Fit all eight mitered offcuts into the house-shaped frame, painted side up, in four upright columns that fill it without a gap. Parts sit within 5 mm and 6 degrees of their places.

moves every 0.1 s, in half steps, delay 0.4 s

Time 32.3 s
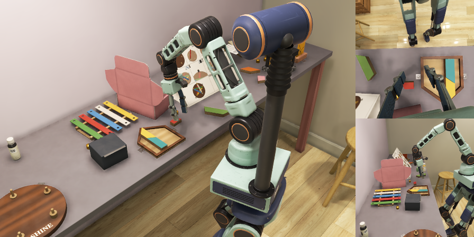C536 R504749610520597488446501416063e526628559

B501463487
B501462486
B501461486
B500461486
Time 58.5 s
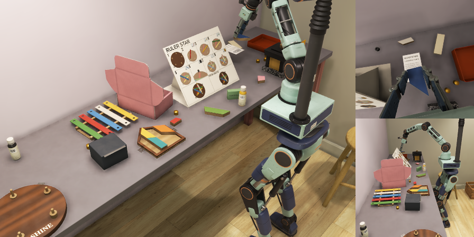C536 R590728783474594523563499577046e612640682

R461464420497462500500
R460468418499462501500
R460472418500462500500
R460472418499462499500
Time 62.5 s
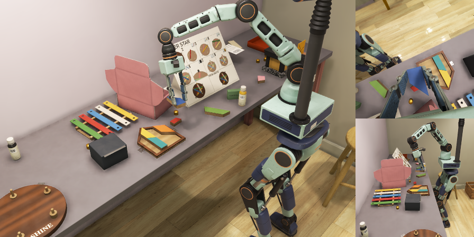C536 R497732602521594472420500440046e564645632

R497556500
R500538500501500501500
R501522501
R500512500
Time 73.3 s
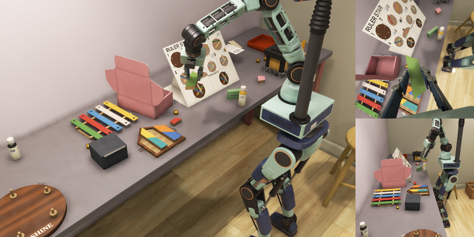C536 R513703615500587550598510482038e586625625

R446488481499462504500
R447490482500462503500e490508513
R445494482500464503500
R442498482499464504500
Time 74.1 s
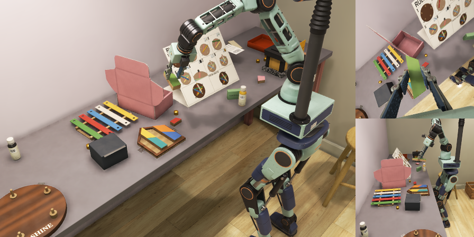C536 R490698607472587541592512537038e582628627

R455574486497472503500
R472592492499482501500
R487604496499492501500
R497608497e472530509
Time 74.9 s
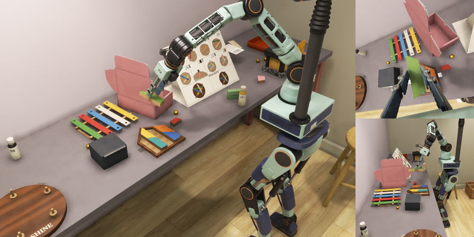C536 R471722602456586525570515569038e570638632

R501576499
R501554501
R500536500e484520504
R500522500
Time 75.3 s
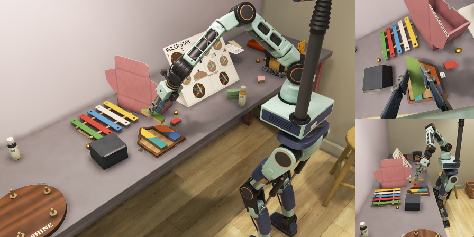C536 R471743602456586525570515569038e565644631

R501512501
hold
R500500500
hold
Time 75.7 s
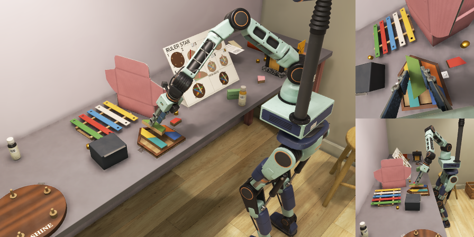C536 R471757602456586525570515570038e560650631

hold
hold
R497506503501500499500
R494510506
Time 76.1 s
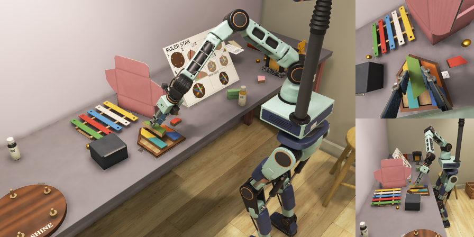C536 R471758602456586525570516570038e560650630

R494514506501502499500
R496512504503502500500
R499512501
R500512500
R504510501
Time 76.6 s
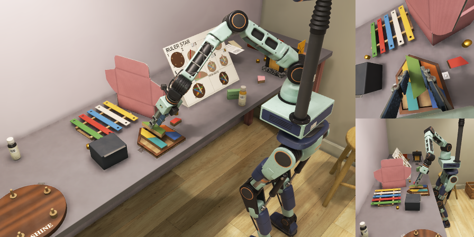C536 R471759603457586526571514569038e559652630

R503506503501500499500
R499504501507500493500
R496506496513500487500
R496510493514500486500
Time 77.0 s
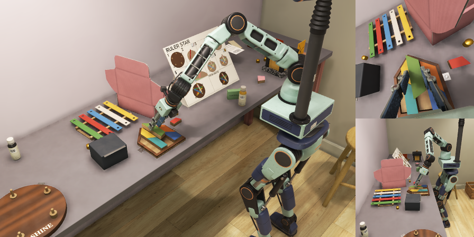C536 R471762603457586527571514569038e558653629

R496510496511500489500
R496510499506500494500
R499512499
R499508501
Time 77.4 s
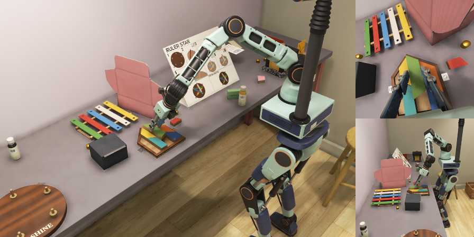C536 R470763602464587534571503570038e555657626

R499504501500500500510
R499502501500500500508
hold
hold
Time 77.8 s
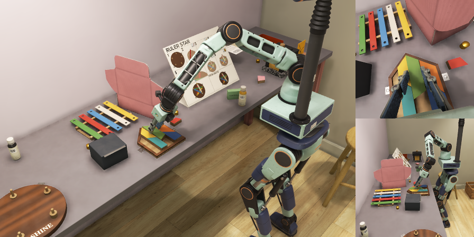C536 R470765602466587536572499570038e553660624

hold
hold
R500486500
R500468500
R501446501
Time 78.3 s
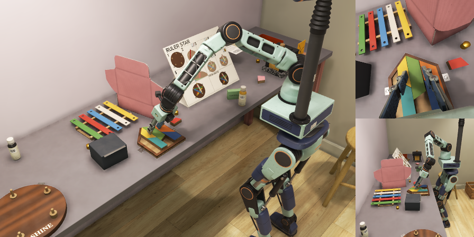C536 R469766602466587536571499570047e553660624

R501426501
R500408500
R499396499e526462508
R499390501e527464507
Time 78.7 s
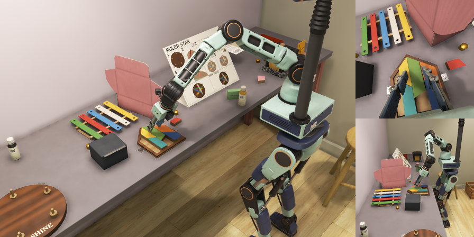C536 R469759602466587536571499570047e555657624

R500390503e527464501
R501390501e527466498
R504392504e525468497
R513396518501506499500e528468503
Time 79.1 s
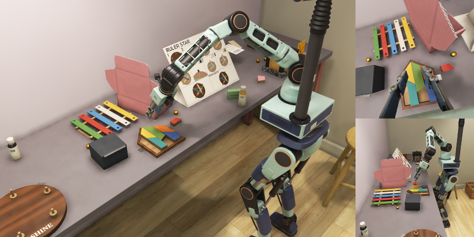C536 R469737602466587536572499570047e561648626

R524404532500510500500
R540428553499516499500
R557452570497522497500
R566472581496526496500
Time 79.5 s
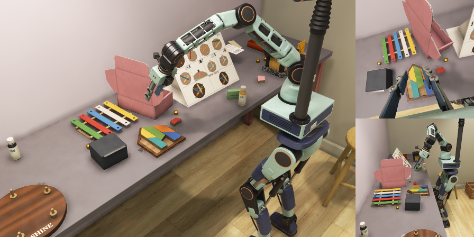C536 R471714604467587536573499569047e567641626

R570486586496526496500
R569498584497526497500
R570504583497526497510
R573508583496526496500
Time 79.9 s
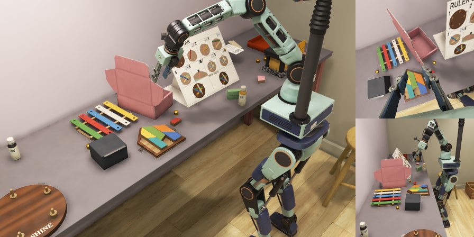C536 R483702618474589538582500557047e578631632

R574510581496524496500e558476518
R574514578497522497500
R573516577497522497500
R576518577497520497500
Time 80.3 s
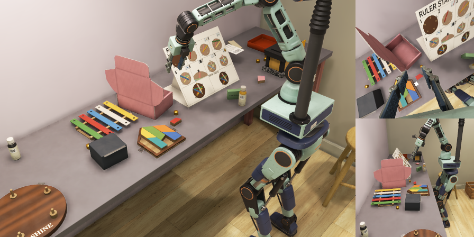C536 R496702634481590540591500542051e589625636

R577520576497518497500
R579520574499518499500
R580522570499518499500
R581524569497516497500
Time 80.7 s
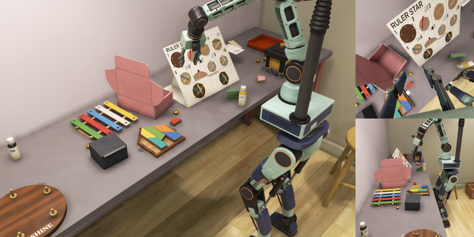C536 R515705653490591539597500525057e606618637

R583524570499514499500
R581524569499512499500
R584526566499512499500
R584528563499512499500
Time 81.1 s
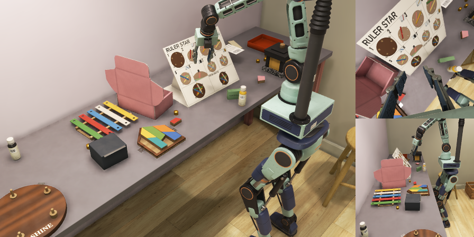C536 R533710669496592538599500512057e618614631

R585528561499510499500
R585530561500510500500
R587532560500510500500
R587534557499508499500
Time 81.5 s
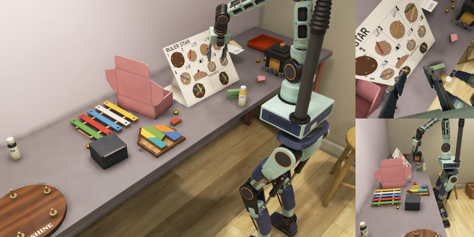C536 R552716683499593537600500503057e625612624

R585534556499506499500
R588538556500506500500
R588540556501506499500
R585542553501506499500
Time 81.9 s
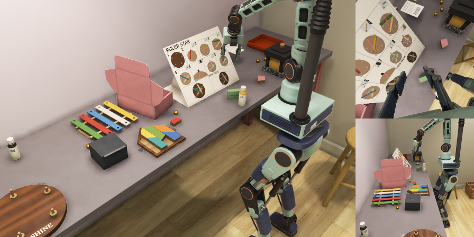C536 R571723695501594535600500497057e627612622

R584544552500506500500
R584548549500506500500
R582552547
R578560546501504499500
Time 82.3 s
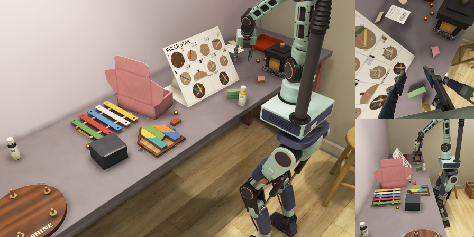C536 R590732707503594535600500493057e628612626

R571564542
R557564533500502500500e509518573
R541560524500502500500e505520566
R523546514
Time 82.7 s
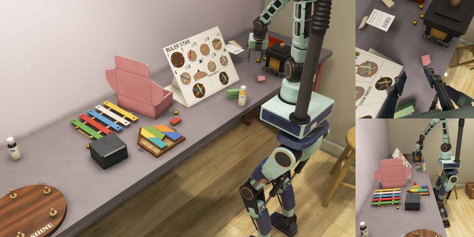C536 R606742716503594534599500490057e629613634

R510532507
R503520503
R501512501
hold
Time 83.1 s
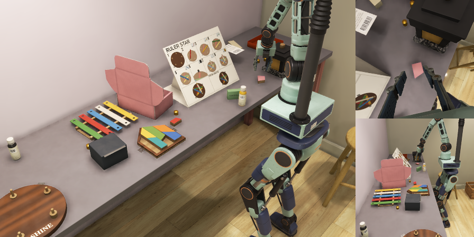C536 R618756722504594533599500488057e630617650

hold
hold
hold
hold
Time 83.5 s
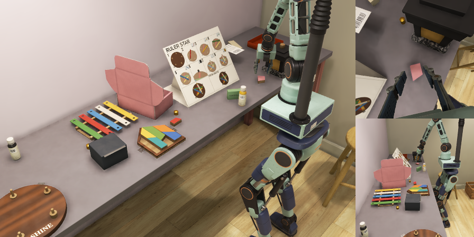C536 R619760723504594534599500488057e628619655

R501508504500502500500
R503516506
R504524507499502501500
R504528507
R501528504500502500500
R500522500
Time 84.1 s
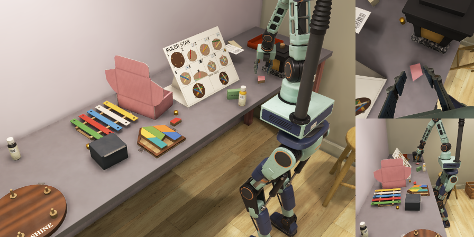C536 R619761723505594534599500488057e627619656

R501514499
R501506501
R500504500
hold
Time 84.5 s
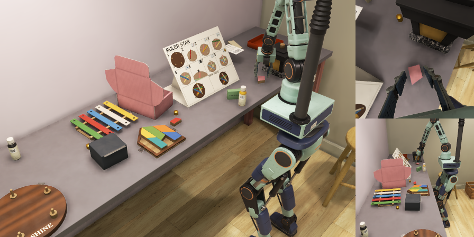C536 R620767725505594534599500486057e620623661

hold
R500498500500500500460
R500498500500500500460
R500500500500500500460
